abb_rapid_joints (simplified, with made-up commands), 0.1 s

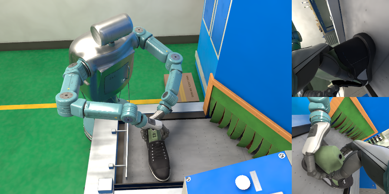R joints 131 44 -110 85 110 -48 -12, 678 -192 140, 5 0 -100, 68 74 3, 78, tips 15 0 124, 22 93 126, 4 93 125. L joints 101 5 -88 66 124 -27 -123, 663 -181 91, 68 -58 -44, 66 75 4, 76, tips 21 0 126, 18 -92 125, 4 -91 126. Torso joints 91. Camera 1135 -699 1135, -49 49 -73, 73 69 -3
T_ROB_R: MoveAbsJ [131.4,43.8,-109.6,85.3,109.9,-47.5,-11.7], v10, fine, tool0;
T_ROB_R: g_MoveTo 77.6;
T_ROB_R: Set_thumb [15.3,0.4,124.0];
T_ROB_R: Set_index [21.7,93.0,125.5];
T_ROB_R: Set_middle [4.0,92.9,125.3];
T_ROB_L: MoveAbsJ [100.5,4.6,-87.9,65.8,123.5,-26.9,-123.4], v10, fine, tool0;
T_ROB_L: g_MoveTo 76.4;
T_ROB_L: Set_thumb [21.0,0.0,126.0];
T_ROB_L: Set_index [17.7,-91.9,125.1];
T_ROB_L: Set_middle [3.7,-90.9,125.6];
Set_torso [90.7];

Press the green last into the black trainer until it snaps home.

T_ROB_R: MoveAbsJ [129.1,42.8,-108.4,81.9,112.0,-48.6,-15.0], v150, fine, tool0;
T_ROB_R: g_MoveTo 78.1;
T_ROB_R: Set_thumb [15.4,0.4,124.0];
T_ROB_R: Set_index [21.6,93.3,125.5];
T_ROB_R: Set_middle [4.1,93.9,125.2];
T_ROB_L: MoveAbsJ [101.4,4.5,-88.3,66.3,123.0,-25.1,-120.8], v60, fine, tool0;
T_ROB_L: g_MoveTo 76.5;
T_ROB_L: Set_thumb [20.3,-0.4,126.4];
T_ROB_L: Set_index [17.9,-91.9,125.1];
T_ROB_L: Set_middle [3.7,-91.6,125.6];
